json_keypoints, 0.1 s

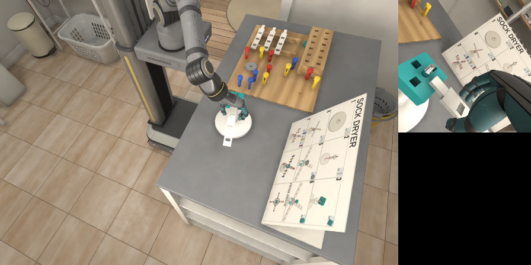R 466 -337 1021, -2 -5 -100, 98 18 -3, 40, tips 13 13 104, 18 66 105, 3 66 105. Base. Camera 595 -787 1717, -26 43 -87, 91 40 -7
{"arm": {"points": [469.0, -330.4, 1140.7, 436.7, -342.3, 1021.8, 496.1, -331.3, 1020.0], "thumb": [12.6, 12.7, 104.2], "index": [18.1, 65.8, 105.0], "middle": [3.0, 65.8, 104.6]}, "base": [0.0, 0.0, 0.000]}

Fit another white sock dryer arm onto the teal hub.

{"arm": {"points": [469.2, -329.2, 1153.4, 436.8, -341.1, 1034.5, 496.3, -330.1, 1032.7], "thumb": [12.3, 13.1, 104.2], "index": [18.0, 65.4, 104.9], "middle": [3.0, 65.9, 104.5]}, "base": [0.0, -0.1, 0.000]}
